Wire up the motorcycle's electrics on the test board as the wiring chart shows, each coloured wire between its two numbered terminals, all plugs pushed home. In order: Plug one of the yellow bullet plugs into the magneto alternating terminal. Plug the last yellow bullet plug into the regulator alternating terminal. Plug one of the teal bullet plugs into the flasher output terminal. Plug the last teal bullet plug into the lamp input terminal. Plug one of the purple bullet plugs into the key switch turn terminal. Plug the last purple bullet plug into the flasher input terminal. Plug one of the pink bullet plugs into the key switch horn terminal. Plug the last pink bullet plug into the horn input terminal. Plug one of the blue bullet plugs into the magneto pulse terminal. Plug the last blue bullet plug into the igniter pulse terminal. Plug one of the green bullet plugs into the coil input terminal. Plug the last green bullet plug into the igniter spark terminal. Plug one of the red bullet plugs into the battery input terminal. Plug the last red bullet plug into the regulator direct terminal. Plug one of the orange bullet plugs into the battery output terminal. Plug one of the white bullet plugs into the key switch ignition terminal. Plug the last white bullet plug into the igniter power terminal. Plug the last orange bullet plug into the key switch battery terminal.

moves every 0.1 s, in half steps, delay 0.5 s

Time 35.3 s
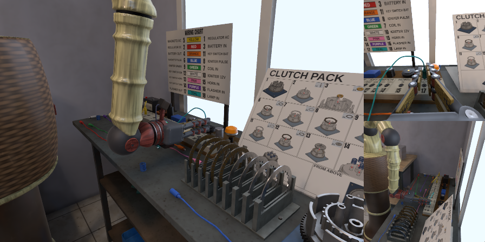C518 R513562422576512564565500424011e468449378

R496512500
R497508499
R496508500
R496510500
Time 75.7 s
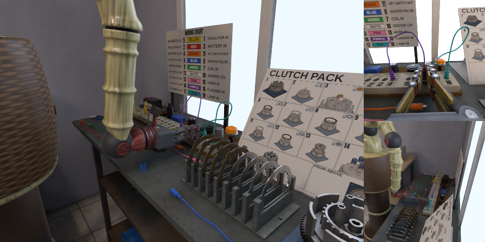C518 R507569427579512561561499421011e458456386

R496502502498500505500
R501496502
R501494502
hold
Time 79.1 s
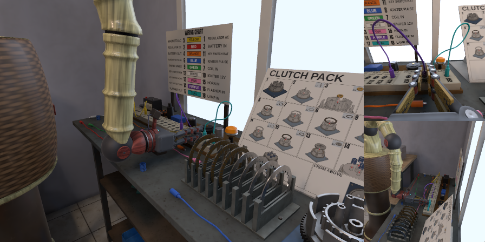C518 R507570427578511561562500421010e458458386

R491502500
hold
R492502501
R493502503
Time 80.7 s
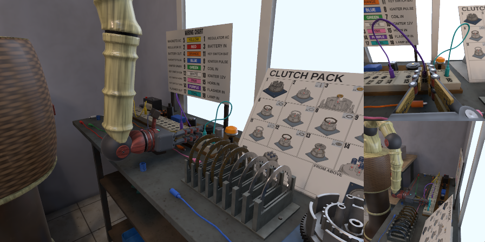C518 R507570427579512560561499420011e458458387

R496500495
hold
R496502495
hold
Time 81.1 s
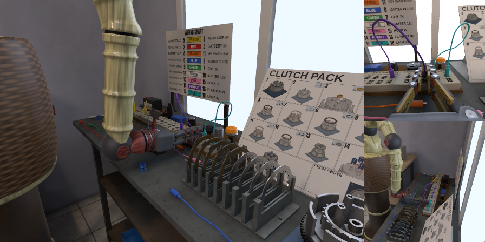C518 R507570427579511560561499420010e458458387

R495502493
R494502492
R493502490
R492502491497502503500
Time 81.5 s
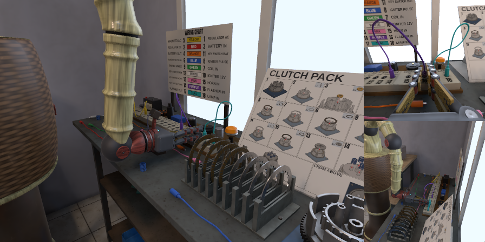C518 R507570427579511560561499421010e458458386

R491504489
R488504492499500503500
R490504498500500500500
R495506502501500502500
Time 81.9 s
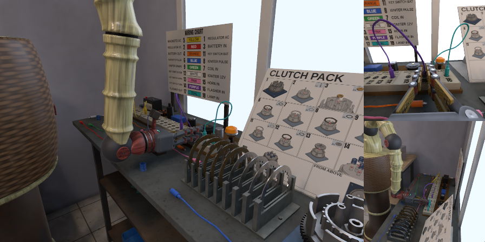C518 R507570427579511561561499421010e458459386

R495506502502500499500
R495508502
R495508502500498500500
R496510502500498500500
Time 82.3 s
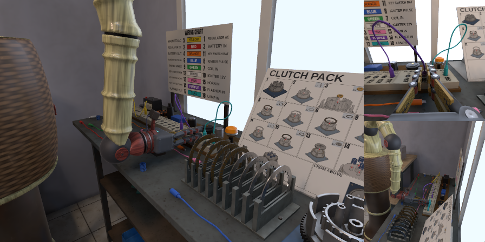C518 R507570426579510560561500421010e458459385

R496510502500500500500
R496512500500500500500
hold
R496510500500500500500
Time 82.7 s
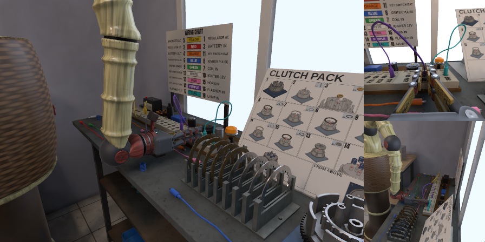C518 R507570426579508560561500420010e457461385

R496508500500502500500
R498498501498500501500
hold
hold
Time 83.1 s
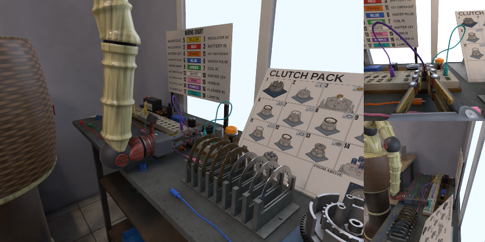C518 R507571426579504561561499421010e457463385

R497498499
hold
hold
hold
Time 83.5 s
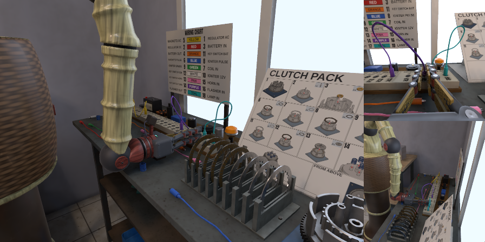C518 R507571426579504561561499421010e457465385

R495498498500500500510
R495498498500500500506
hold
hold
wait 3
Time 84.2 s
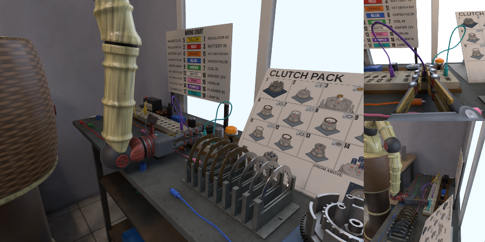C518 R507571426579504561561499421010e457464385

R500496500
R502492504499500503500
R505486507496502506500
R507482510495502509500
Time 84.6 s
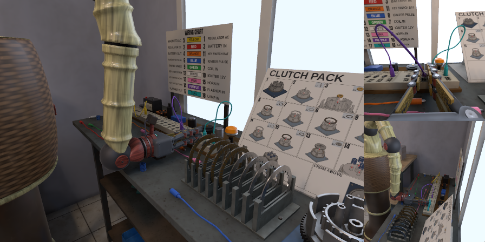C518 R506571426579504561561499421016e457464385

R506482508
R503488507498500505500
R501494502499500503500
R500494500
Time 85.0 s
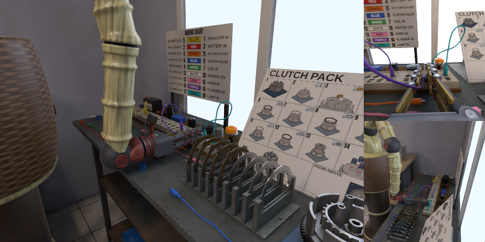C518 R507571426579505561561499421016e457463385

hold
R497496499500500500484
hold
hold
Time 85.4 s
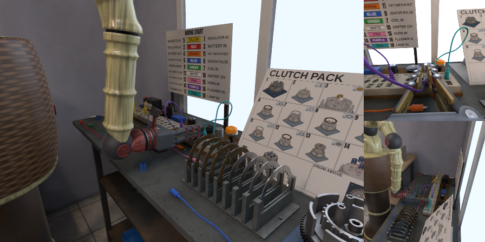C518 R508568428579510560560500420016e458457387

hold
hold
hold
R496498502
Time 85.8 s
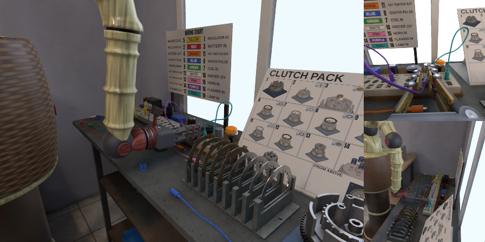C518 R508568428579511560561500420016e458456387

hold
hold
R494504501
R491508500
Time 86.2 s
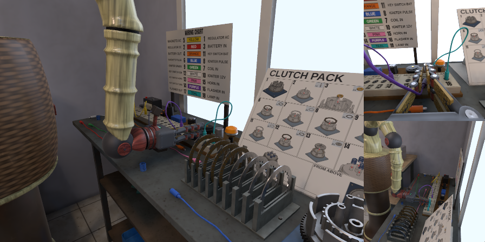C518 R508568428579510560560500420004e458456387

R491512500
R490514498
R490516498
R488518499
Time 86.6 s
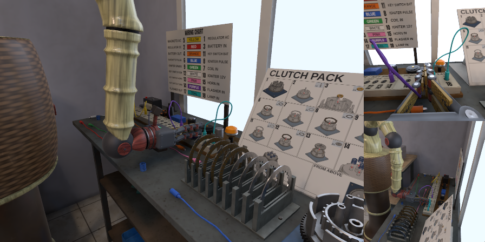C518 R508568428579510560561500420000e458456387

R491518500
R492518501
R493518503
R493520503
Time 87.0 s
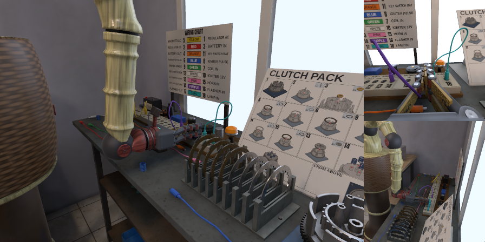C518 R508568428579509560561500420000e458458387

R493520503
R490520502
R488522503
hold
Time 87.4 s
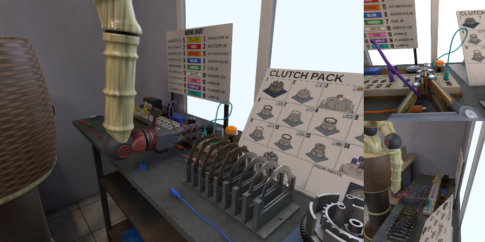C518 R508568428579508560560500420000e458458387

R484524503
hold
R483516505
R484510509
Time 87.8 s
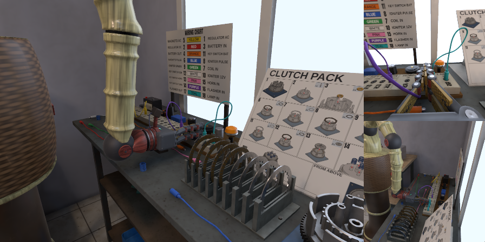C518 R509568428580508560560500420000e458458387

R486508508
hold
hold
hold
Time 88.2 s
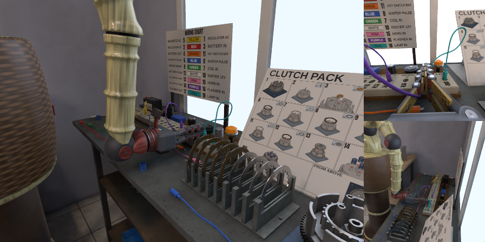C518 R510568427580508560560499420000e458459387

hold
hold
R488510503
hold
